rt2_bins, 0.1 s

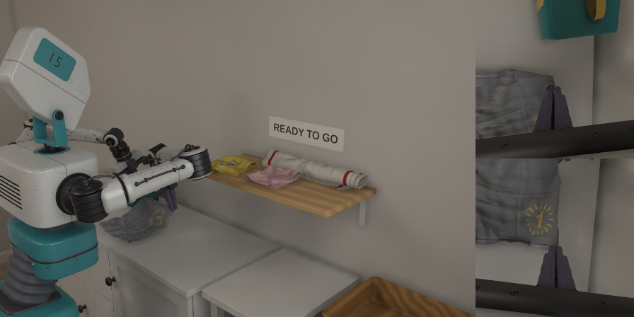R 519 35 137, 35 23 -91, 94 -6 35, 2. L 520 228 141, 35 -13 -93, 94 3 35, 2. Base. Camera -529 -1360 839, 68 68 -29, 71 -71 -1

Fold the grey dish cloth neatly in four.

0 127 128 129 129 129 128 249 126 128 129 128 128 128 249 128 128 128
